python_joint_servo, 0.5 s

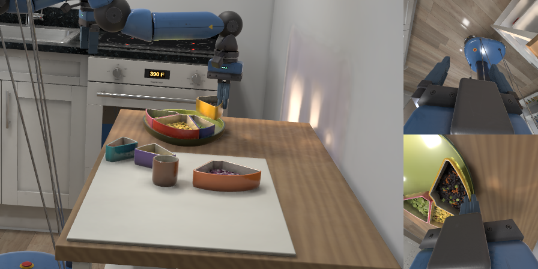R joints 13 17 77 0 -94 -70, 532 -320 87, 1 0 -100, 84 -55 1, 4. L joints 5 -20 130 0 -110 -5, 300 235 155, 0 0 -100, 0 -100 0, 94. Torso joints 845. Base. Camera -347 -1961 505, 43 86 -27, 90 -43 8
right.servo_j([0.226, 0.300, 1.347, -0.001, -1.640, -1.215])
right.gripper.move(0.004)
left.servo_j([0.087, -0.353, 2.270, 0.000, -1.918, -0.088])
left.gripper.move(0.094)
torso.move(0.845)
base.move(0.000, 0.000, 0.000)

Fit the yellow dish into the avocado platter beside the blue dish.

right.servo_j([0.223, 0.310, 1.281, 0.007, -1.587, -1.212])
right.gripper.move(0.000)
